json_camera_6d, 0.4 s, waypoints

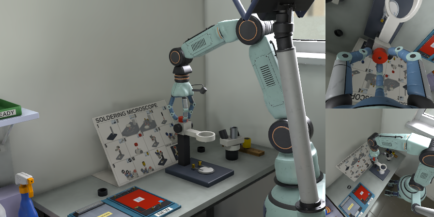R 84 35 1692, 4 97 23, -77 18 -61, 44, tips 0 -30 146, 26 15 146, -26 15 146. Base. Camera 673, -4 -97 -24
{"arm": {"position": [0.084, 0.035, 1.692], "rotation": [0.637, 0.156, -0.755, -0.770, 0.179, -0.612], "gripper": 0.044, "thumb": [0.000, -0.030, 0.146], "index": [0.026, 0.015, 0.146], "middle": [-0.026, 0.015, 0.146]}, "base": [0.000, 0.000, 0.000]}

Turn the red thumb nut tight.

{"arm": {"position": [0.083, 0.035, 1.693], "rotation": [0.996, -0.058, 0.071, 0.083, 0.234, -0.969], "gripper": 0.044, "thumb": [0.000, -0.030, 0.146], "index": [0.026, 0.015, 0.146], "middle": [-0.026, 0.015, 0.146]}, "base": [0.000, 0.000, 0.000]}
